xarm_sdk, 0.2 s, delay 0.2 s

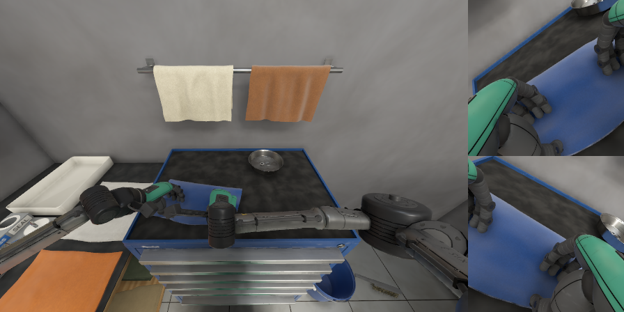R 388 64 127, 16 19 -97, 99 -10 14, 35, tips 16 23 124, 21 72 126, 4 73 125, -13 69 122, -28 71 110. L 408 192 128, 8 -23 -97, -95 28 -15, 40, tips 16 -20 124, 21 -74 125, 4 -76 125, -13 -73 122, -28 -75 110. Base. Head 0 36. Camera 100 0 579, 79 0 -61, 0 -100 0
right.set_servo_cartesian([388.0, 64.4, 127.4, 171.8, -11.6, 86.1])
right.set_gripper_position(308)
right.move_thumb(15.8, 22.6, 123.8)
right.move_index(20.8, 71.6, 125.6)
right.move_middle(4.3, 73.2, 125.2)
right.move_ring(-12.6, 69.5, 121.7)
right.move_little(-27.9, 71.2, 109.7)
left.set_servo_cartesian([408.3, 192.2, 128.1, -171.5, -11.0, -107.9])
left.set_gripper_position(352)
left.move_thumb(15.9, -20.2, 123.9)
left.move_index(21.0, -74.3, 125.1)
left.move_middle(4.3, -75.7, 125.1)
left.move_ring(-12.6, -72.7, 121.6)
left.move_little(-27.8, -74.8, 109.6)
base.move(0.0, 0.0, 0.0)
head.move(-0.1, 36.1)

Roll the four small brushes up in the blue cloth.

right.set_servo_cartesian([387.4, 65.4, 128.0, 167.7, -11.1, 86.9])
right.set_gripper_position(498)
right.move_thumb(14.9, 8.3, 124.3)
right.move_index(20.8, 80.0, 125.6)
right.move_middle(4.4, 80.6, 125.1)
right.move_ring(-12.6, 80.5, 121.7)
right.move_little(-27.9, 82.2, 108.7)
left.set_servo_cartesian([407.6, 192.6, 129.5, -167.4, -10.7, -108.7])
left.set_gripper_position(489)
left.move_thumb(14.7, -10.4, 124.2)
left.move_index(21.0, -80.3, 124.8)
left.move_middle(4.3, -80.3, 124.9)
left.move_ring(-12.6, -80.7, 121.6)
left.move_little(-27.4, -82.5, 109.5)
base.move(-0.1, 0.0, 0.0)
head.move(-0.2, 36.0)
